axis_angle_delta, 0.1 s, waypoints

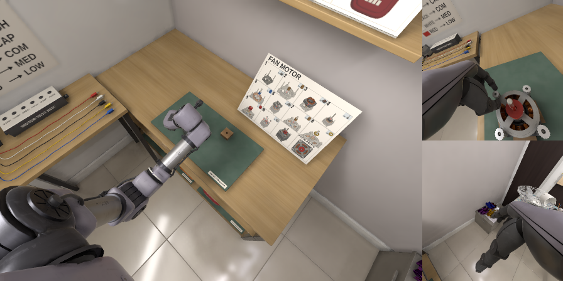R 403 -363 247, 31 13 -94, 38 -92 0, 96, tips 15 -12 123, 26 105 124, 5 106 125, -16 106 122, -40 102 103. L 446 444 103, 22 -3 -97, 24 -97 8, 10, tips 14 -29 124, 22 -64 125, 5 -44 74, -11 -40 66, -27 -37 59. Base. Head 43 63. Camera 206 43 833, 33 31 -89, 68 -73 0

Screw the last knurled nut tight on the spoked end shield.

right position: 0.0 0.1 0.1; rotation: 0.83 0.55 0.07 0.6
left position: -0.1 -0.1 0.0; rotation: 0.02 0.05 1.00 10.3; gripper: 0.6; thumb: 0.1 -0.3 0.0; index: 0.0 0.4 0.0; middle: 0.0 0.0 0.0; ring: 0.0 0.0 0.0; little: 0.0 0.0 0.0
base: 0.0 0.0 0.0
head: -0.2 0.0
